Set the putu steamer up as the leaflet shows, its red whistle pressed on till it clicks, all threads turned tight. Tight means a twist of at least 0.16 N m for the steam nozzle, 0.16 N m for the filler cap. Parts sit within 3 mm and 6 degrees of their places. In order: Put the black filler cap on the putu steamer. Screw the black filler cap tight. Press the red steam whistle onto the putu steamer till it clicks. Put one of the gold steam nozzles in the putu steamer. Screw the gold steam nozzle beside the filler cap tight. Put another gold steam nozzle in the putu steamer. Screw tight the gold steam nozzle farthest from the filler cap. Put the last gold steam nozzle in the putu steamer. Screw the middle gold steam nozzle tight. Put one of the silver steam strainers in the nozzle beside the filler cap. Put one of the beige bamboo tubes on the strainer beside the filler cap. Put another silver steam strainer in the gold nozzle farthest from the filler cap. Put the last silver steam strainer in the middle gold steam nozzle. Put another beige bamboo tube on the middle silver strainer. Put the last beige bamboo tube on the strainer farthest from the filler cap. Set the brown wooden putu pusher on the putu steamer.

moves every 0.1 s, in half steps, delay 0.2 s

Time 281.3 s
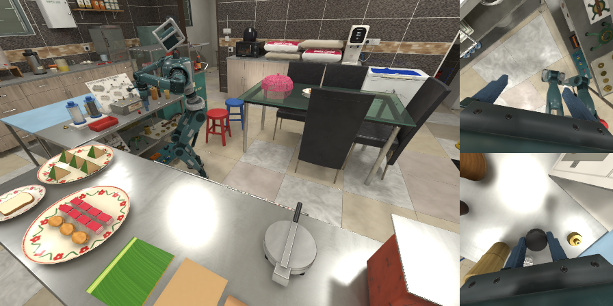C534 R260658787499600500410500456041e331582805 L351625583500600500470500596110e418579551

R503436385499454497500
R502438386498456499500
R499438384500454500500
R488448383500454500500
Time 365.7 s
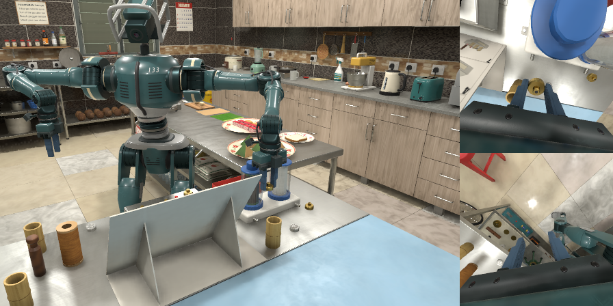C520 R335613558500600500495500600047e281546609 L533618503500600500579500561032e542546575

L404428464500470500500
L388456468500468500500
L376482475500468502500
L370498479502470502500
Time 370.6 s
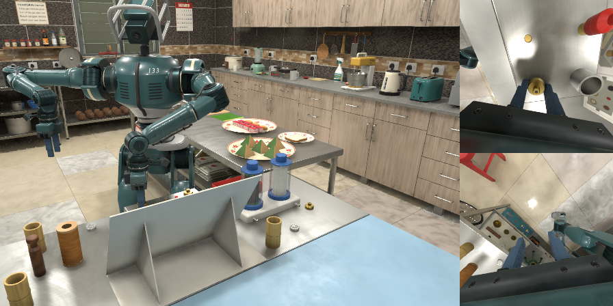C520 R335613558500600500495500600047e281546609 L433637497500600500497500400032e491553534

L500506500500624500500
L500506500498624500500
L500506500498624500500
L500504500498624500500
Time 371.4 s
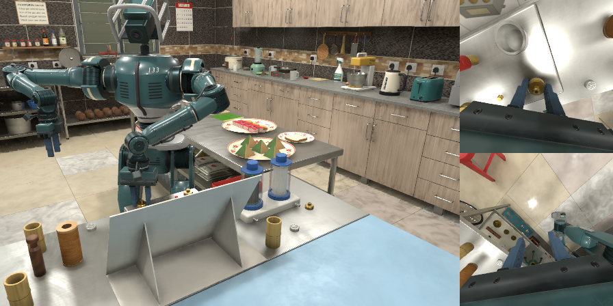C520 R335613558500600500495500600047e281546609 L433637497500600500403500526032e492554534

L502504500500528500500
hold
hold
L502504500500500500510
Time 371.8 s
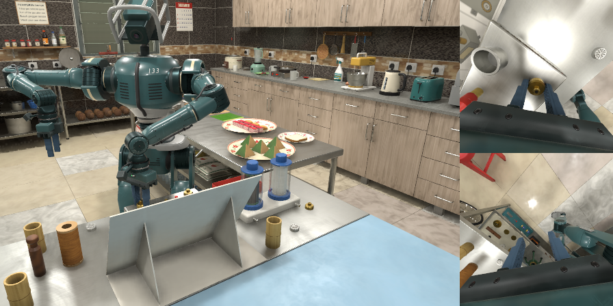C520 R335613558500600500495500600047e281547609 L433637497500600500417500555032e492554534

L502504500500500500508
hold
hold
L498500500500494500500
L498498500500454500500
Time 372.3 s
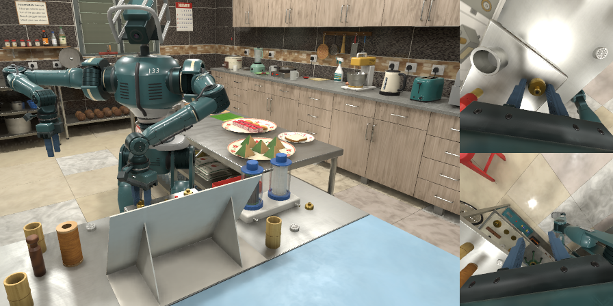C520 R335613558500600500495500600047e281547609 L433637497500600500417500555040e492554534

L498496500500412500500
L500496500500390500500
L500498500500386500500
L500500500500386500500e496496498
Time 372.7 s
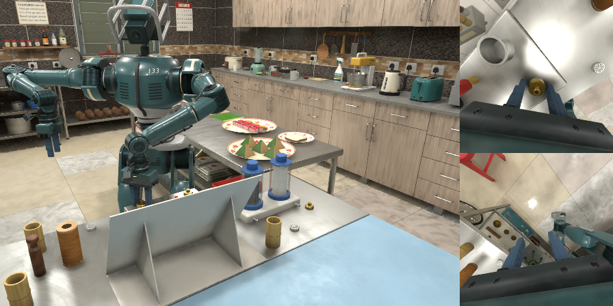C520 R335613558500600500495500600047e281547609 L433637497500600500401500516040e492554534

Re502494498 L500500500500386500500
L500500500500386500500
L500500500500386502500
L500502500500386502500
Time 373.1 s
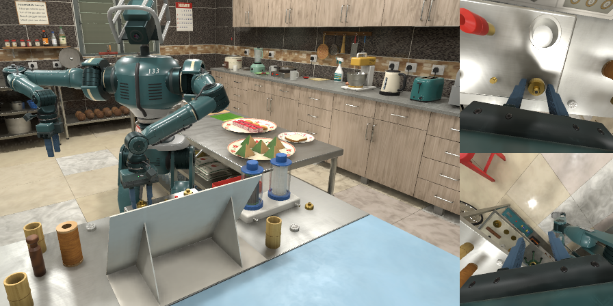C520 R335613558500600500495500600047e281546609 L433637497500600500422500437040e491553534

L500500500500386500500
L500500500502386500500e494492498
L500500500500386500500
L500500500500386500500
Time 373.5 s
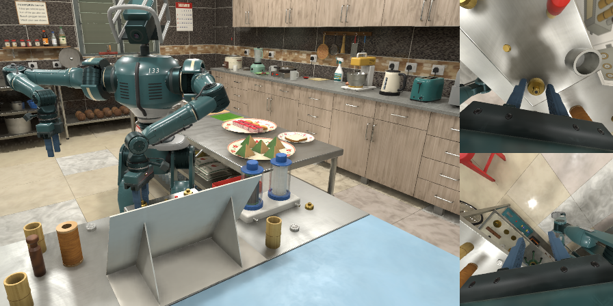C520 R335613558500600500495500600047e281546609 L433637497500600500495500400040e491553534

L500500500500386500500
L500500500500386500500
L500500500500386500500
L500500500500386502500
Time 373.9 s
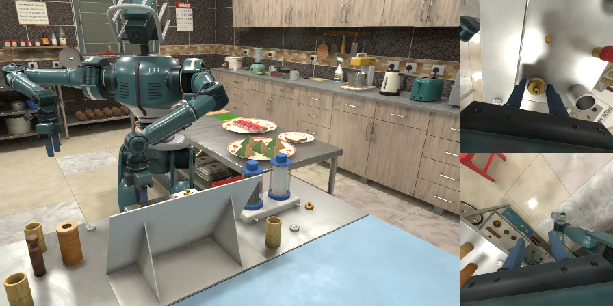C520 R335613558500600500495500600047e281546609 L433637497501600500571500430040e491552533

L500500500500386502500e498492498
L500500500500386500500
L500498500500386500500
L500498500502386500500
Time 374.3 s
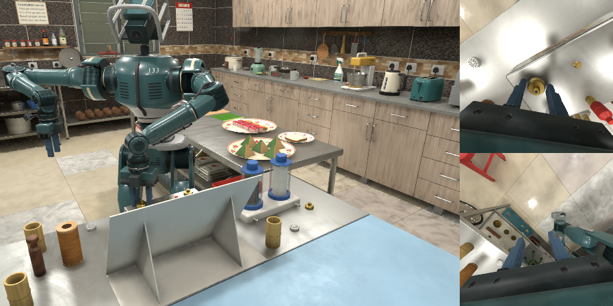C520 R335613558500600500495500600047e281547609 L433637497500600500600500506040e491551533

L502500500502386500500
L500502500500386500500
L498500500500394500480
L500500500500432500500
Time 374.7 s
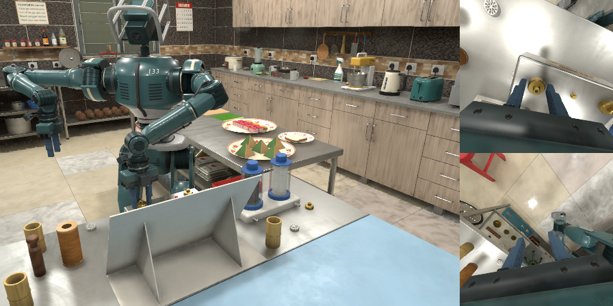C520 R335613558500600500495500600047e281547609 L433637497500600500562500578040e490551533

hold
L500500500500496500500
L500500500500508500500
L500500500500550500500e498496500
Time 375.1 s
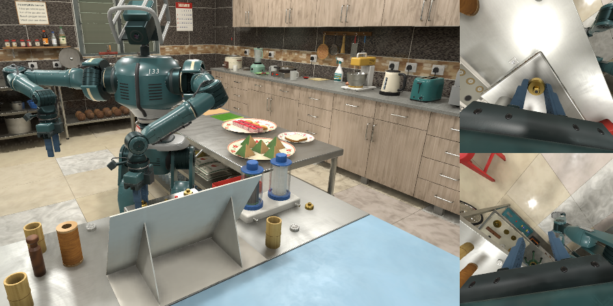C520 R335613558500600500495500600047e281547609 L433637497500600500526500597032e490551533

L500500500500596500500
L500500500500618500500
L500500500500620500500
L500500500498622500500
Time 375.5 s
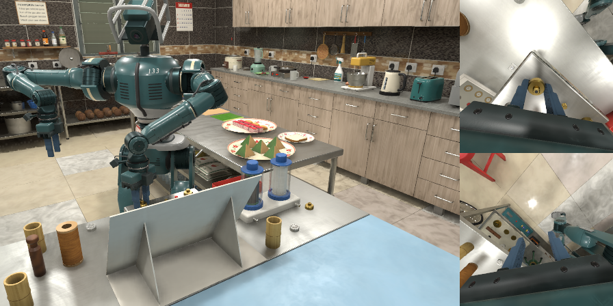C520 R335613558500600500495500600047e281546609 L433637497500600500566500575032e490551533

L500502498498622500500
L500502498500624500500
L500502498500622500500e498496500
L500500500498622500500
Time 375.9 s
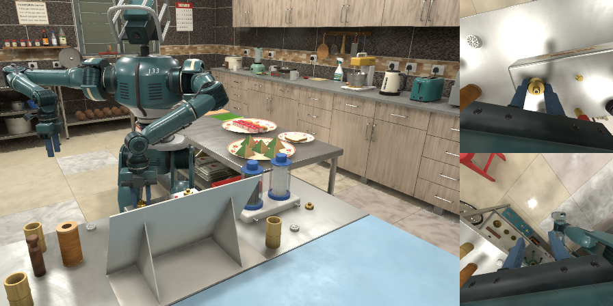C520 R335613558500600500495500600047e281546609 L433637497500600500600500494032e491553533

L500502500498622500500
L500500500500622500500
L500500498500622500500
L500502500498622500500
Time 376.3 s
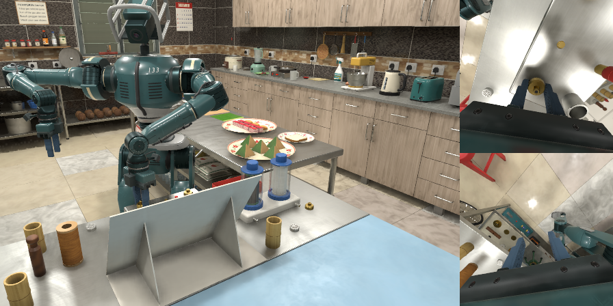C520 R335613558500600500495500600047e281546609 L433637497500600500558500419032e491552534

L500502500498622500500
L500502500498622500500
L500502500498622500500
L500500500498622500500
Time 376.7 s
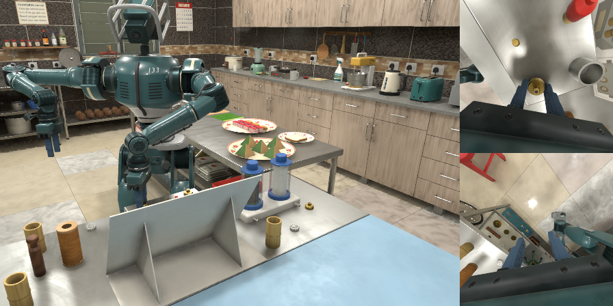C520 R335613558500600500495500600047e281546609 L433637497500600500472500404032e491554534

L500500500498622500500e502498500
L500500500500622500500
L500500500500622500500
L500500500500622500500
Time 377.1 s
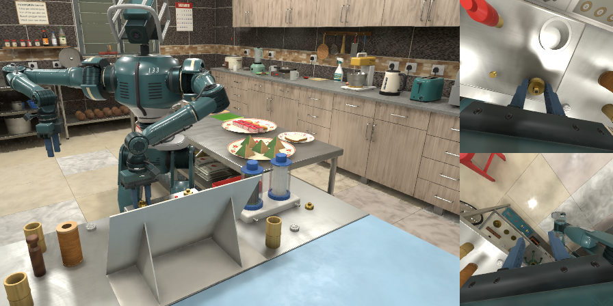C520 R335613558500600500495500600047e281546609 L433637497500600500408500462032e492554534

L500502500500622500500
L500502500498622500500e500496500
L500502500498614500500
L500500500500572500500
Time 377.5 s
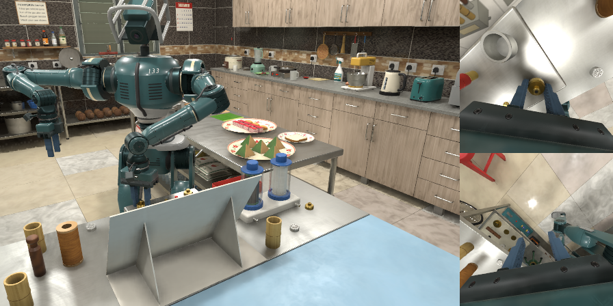C520 R335613558500600500495500600047e281546609 L433637497500600500412500548032e492554534

L500500500500528500500
hold
hold
L500500500500500500510
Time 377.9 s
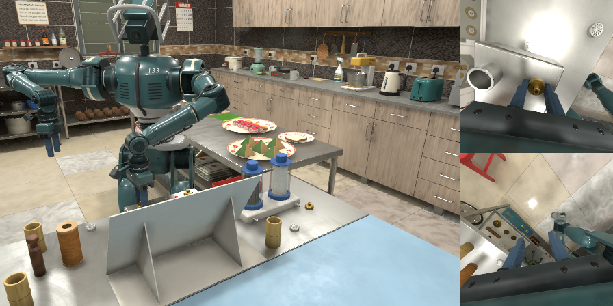C520 R335613558500600500495500600047e281546609 L433637497499600500441500581032e492554534

L500500500500500500509
hold
hold
L500500500500492500500
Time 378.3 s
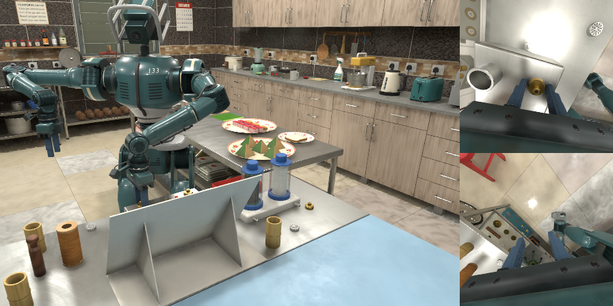C520 R335613558500600500495500600047e281546609 L433637497499600500441500581041e492554534

L500500500500450500500
L500500500500404500500
L500500500500384500500
L500500500500378500500
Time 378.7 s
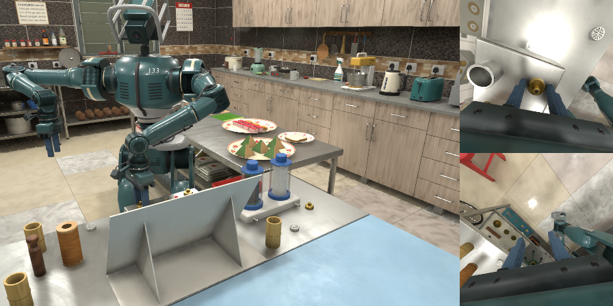C520 R335613558500600500495500600047e281546609 L433637497500600500423500564041e492554534

L500500500502378500500e496496498
L500500500502378500500
L500500498500378500500
L500500500500378500500
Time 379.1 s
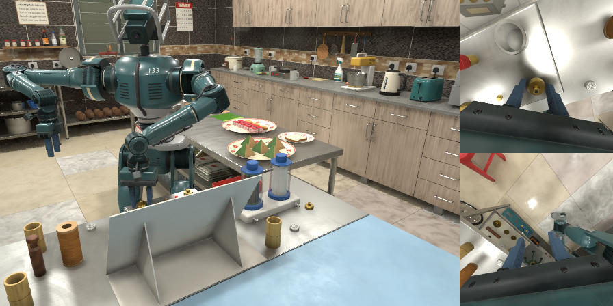C520 R335613558500600500495500600047e281547609 L433637497500600500402500481041e491554534

L500500500500378500500
L500500500500378500500e498492500
L500500500500378500500
L500500500500378502500
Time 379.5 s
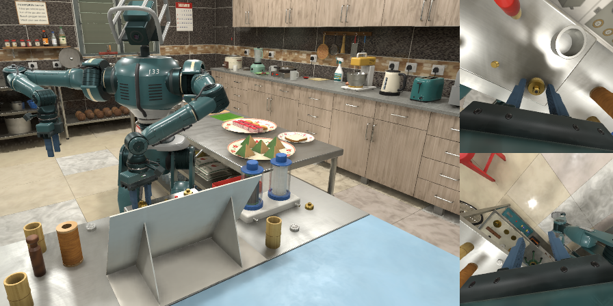C520 R335613558500600500495500600047e281546609 L433637497500600500454500411041e491553534

L500502500500378502500
L500500500500378500500
L500500500500378500500e496496498
L500500500500378500500
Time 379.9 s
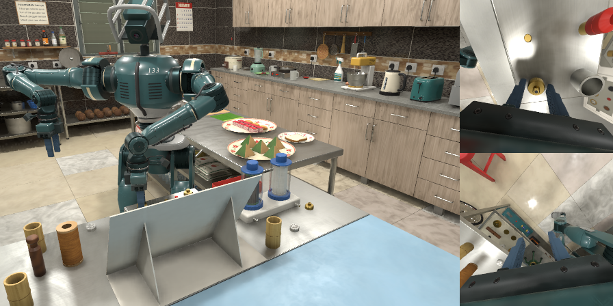C520 R335613558500600500495500600047e281546609 L433637497500600500541500409041e491553534

L500500500500378500500
L502500500502378500500
L502500500502378500500e498490500
L500500500500378500500
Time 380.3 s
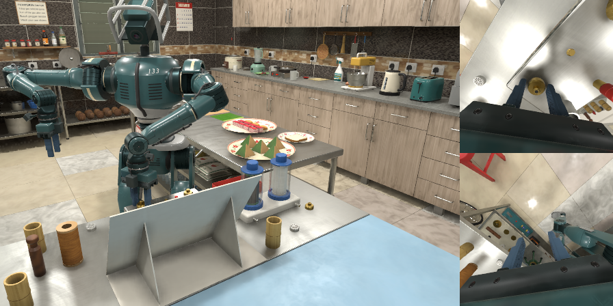C520 R335613558500600500495500600047e281546609 L433637497500600500597500475041e491553533

L498498500500378500500
L498500500500378500500
L500500500500378500500
L500500500500386500480
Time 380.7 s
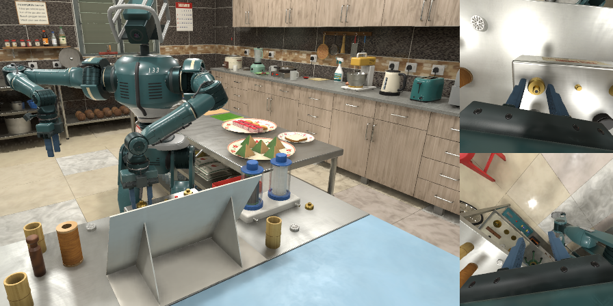C520 R335613558500600500495500600047e281546609 L433637497500600500580500560041e490551533

L500500500500428500500
hold
hold
L500500500500508500500
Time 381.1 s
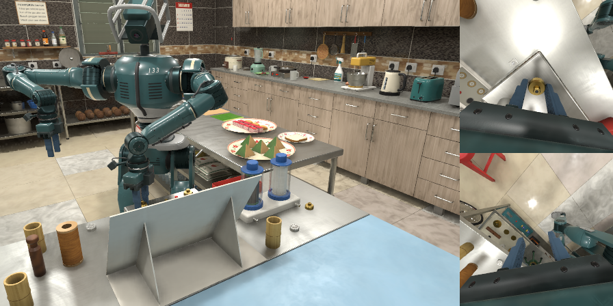C520 R335613558500600500495500600047e281546609 L433637497500600500526500597032e490551533

L500500500500550500500
L500500500500596500500e498498498
L500500500500618500500
L500500500500622500500
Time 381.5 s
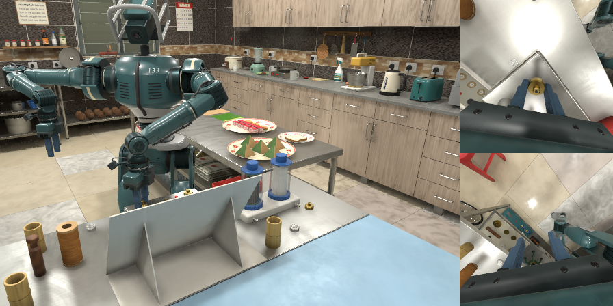C520 R335613558500600500495500600047e281546609 L433637497500600500549500587032e490551533

L500500500500622500500
L500500500500622500500
L500500500500622500500
L500500500498622500500
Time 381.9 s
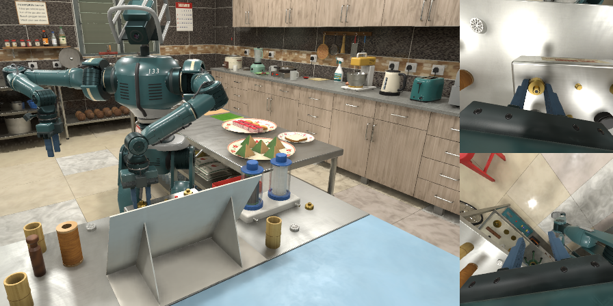C520 R335613558500600500495500600047e281546609 L433637497500600500599500517032e490552533

L500500500498622500500e500496500
L500500500500622500500
L500502500500622500500
L502502500500622500500
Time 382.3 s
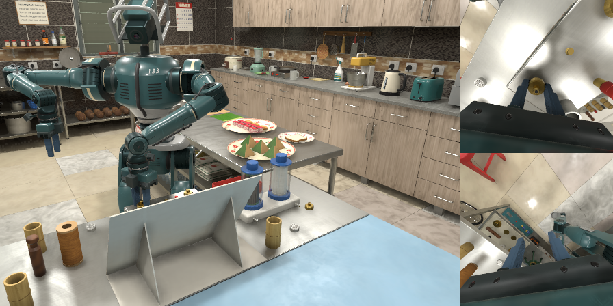C520 R335613558500600500495500600047e281546609 L433637497500600500575500433032e491552533

L502502500500622500500
L502502500498622500500
L502502500498622500500
L502500500498622498500
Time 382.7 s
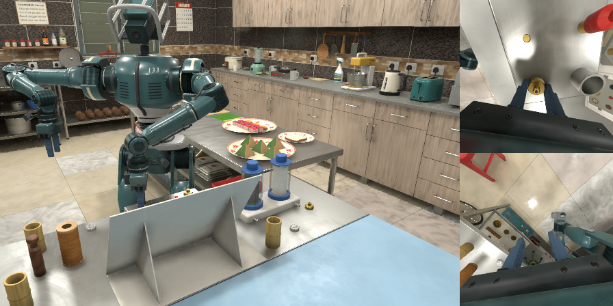C520 R335613558500600500495500600047e281546609 L433637497500600500494500400032e491554534

L500500498498622498500
L500500498498622500500e500494500
L500500498498622500500
L500502498498622500500
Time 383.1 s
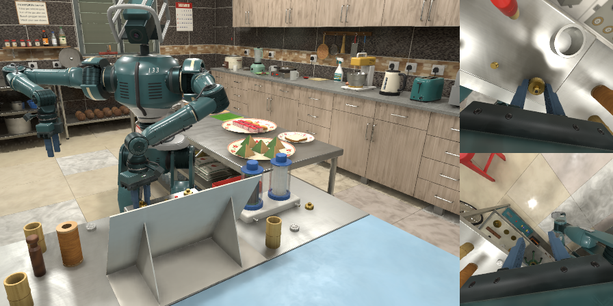C520 R335613558500600500495500600047e281546609 L433637497500600500419500442032e491554534

L500502498498622500500
L500502498500622500500
L500500498500624500500
L500500498498614500500
